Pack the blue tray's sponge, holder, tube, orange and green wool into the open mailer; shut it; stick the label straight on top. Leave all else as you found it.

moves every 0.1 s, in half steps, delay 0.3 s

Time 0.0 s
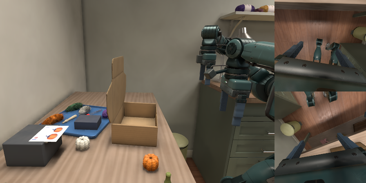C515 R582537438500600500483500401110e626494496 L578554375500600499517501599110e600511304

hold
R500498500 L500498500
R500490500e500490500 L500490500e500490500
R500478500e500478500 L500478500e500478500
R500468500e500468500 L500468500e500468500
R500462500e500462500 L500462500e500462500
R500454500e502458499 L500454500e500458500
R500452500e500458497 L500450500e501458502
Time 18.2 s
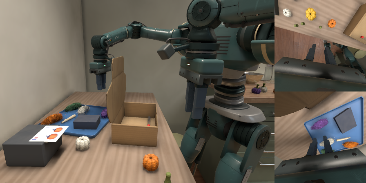C515 R458551438501600500469501405022e495478497 L535538340500600500492500600030e598476298

R481520433500474500500
R487512458500484500500
R493506480
hold
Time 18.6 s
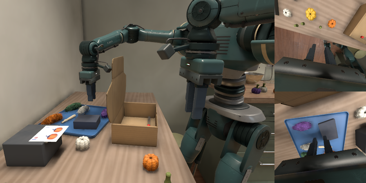C515 R452557418500600500495500400022e493485476 L535538340500600500492500600030e598476298

R500500500
hold
R500500500500500500540
R499504498500498500540
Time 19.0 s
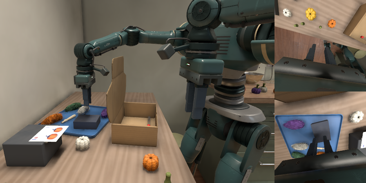C515 R451558414500600500499500400022e493486473 L535538340500600500492500600030e598476298

R499510498500498500540
R498516497500500500540
R496520498500500500540
R496520498500498500537
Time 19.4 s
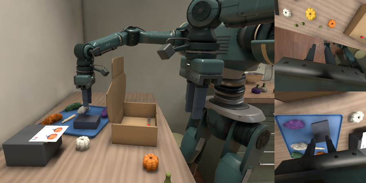C515 R450559414500600500500500400042e493486473 L535538340500600500492500600030e598476298

R496520495
R496520495498498501500
R498522497
R496528498500498500500
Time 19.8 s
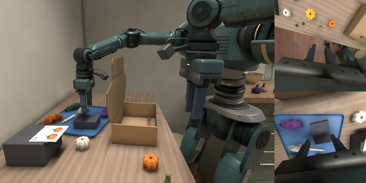C515 R450564413500600500501500400078e493489471 L535538340500600500492500600030e598476298

R498536497
R500552497
R500560500
R500546500
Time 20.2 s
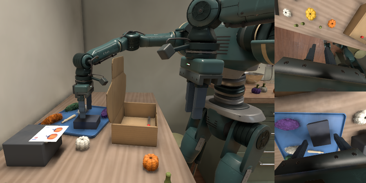C515 R449570412500600500502500400088e494493468 L535538340500600500492500600030e598476298

R500526500
R498512501
hold
hold
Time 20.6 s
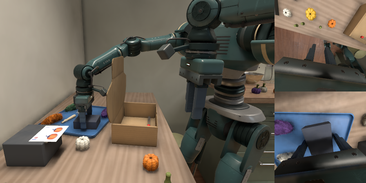C515 R449580412500600500502500400088e495499466 L535538340500600500492500600030e598476298

hold
hold
R500498500500500500465
hold
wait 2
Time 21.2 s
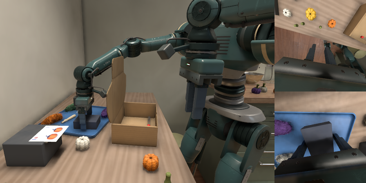C515 R449580412500600500502500400087e495500466 L535538340500600500492500600030e598476298

hold
hold
hold
hold
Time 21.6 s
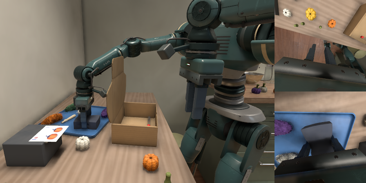C515 R449580412500600500502500400054e495500466 L535538340500600500492500600030e598476298

R500498500
R500486500
R500466500e495470506
R499434498
R499412498
R500420500
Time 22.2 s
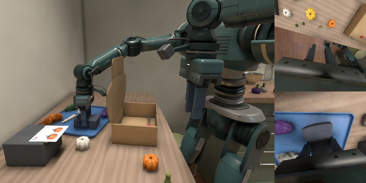C515 R449577412500600500502500400054e494497466 L535538340500600500492500600030e598476298

R500440500
R500470500
R500492500
hold
